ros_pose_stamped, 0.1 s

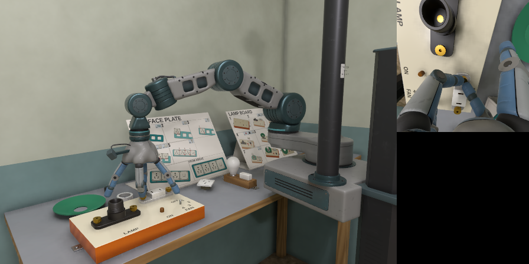R 273 550 73, 0 0 -100, 92 -39 0, 2, tips 0 -10 154, 102 0 154, 0 11 154, -101 0 154. Base. Camera -506 765 374, 88 -46 -15, -47 -88 -2
pose: {position: {x: 0.2729, y: 0.5504, z: 0.0727}, orientation: {x: -0.833, y: -0.553, z: -0.001, w: 0.000}}
gripper: {position: 0.0015}
thumb: {thumb_x: 0.0000, thumb_y: -0.0100, thumb_z: 0.1540}
index: {index_x: 0.1019, index_y: 0.0000, index_z: 0.1542}
middle: {middle_x: 0.0000, middle_y: 0.0106, middle_z: 0.1544}
ring: {ring_x: -0.1010, ring_y: 0.0000, ring_z: 0.1545}
base: {forward: 0.0000, left: 0.0000, turn_left: 0.000}

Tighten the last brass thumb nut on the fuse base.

pose: {position: {x: 0.2715, y: 0.5502, z: 0.0681}, orientation: {x: -0.834, y: -0.552, z: 0.001, w: -0.001}}
gripper: {position: 0.0000}
thumb: {thumb_x: 0.0000, thumb_y: 0.0051, thumb_z: 0.1444}
index: {index_x: 0.1002, index_y: 0.0000, index_z: 0.1545}
middle: {middle_x: 0.0000, middle_y: -0.0150, middle_z: 0.1364}
ring: {ring_x: -0.0992, ring_y: 0.0000, ring_z: 0.1554}
base: {forward: -0.0001, left: 0.0000, turn_left: 0.000}
